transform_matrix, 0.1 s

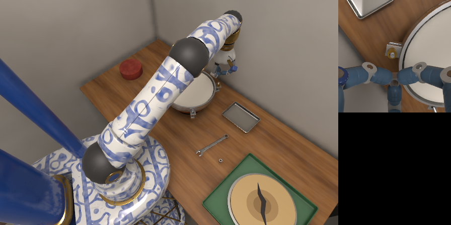R 570 305 953, -2 1 -100, -83 56 2, 9, tips 0 -12 131, 11 6 131, -11 6 132. Base. Camera 191 -252 1642, 13 54 -83, 94 -33 -7
matrix: -0.563 -0.826 -0.021 0.570 -0.826 0.563 0.007 0.305 0.006 0.021 -1.000 0.953; gripper: 0.009; thumb: 0.000 -0.012 0.131; index: 0.011 0.006 0.131; middle: -0.011 0.006 0.132
base: 0.000 0.000 0.000

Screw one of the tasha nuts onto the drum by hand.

matrix: -0.562 -0.827 -0.011 0.576 -0.827 0.562 0.007 0.302 0.000 0.013 -1.000 0.927; gripper: 0.000; thumb: 0.000 -0.009 0.129; index: 0.005 0.003 0.128; middle: -0.004 0.002 0.127
